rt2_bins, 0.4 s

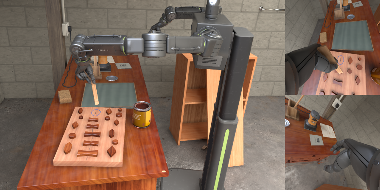R 343 -465 231, 0 0 -100, 90 -44 1, 50, tips 13 8 105, 20 70 105, 6 71 106, -9 34 55, -18 33 50. L 575 318 217, -45 -1 -89, -66 68 32, 0, tips 12 -29 104, 20 -40 105, 5 -44 105, -9 -35 47, -18 -35 43. Base. Camera 259 1436 720, 7 -89 -44, -99 -10 4

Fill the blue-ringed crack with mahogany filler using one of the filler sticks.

0 129 126 127 128 128 128 97 128 128 128 128 128 128 128 128 128 128 128 128 128 128 128 129 126 128 128 128 128 255 128 128 128 128 128 128 128 128 128 128 128 128 128 128 128 124 133 131
